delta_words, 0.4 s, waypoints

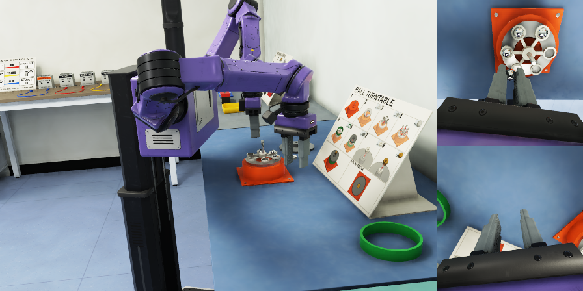R 170 373 1031, 0 100 0, -74 0 67, 34. L 94 387 1367, 1 100 0, -11 1 -99, 16. Base. Camera 1385, -2 30 96, 100 7 0

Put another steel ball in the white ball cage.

R right 1 L left 21 down 27 near 17 cw 3 tipleft 1 close 16 B500500500
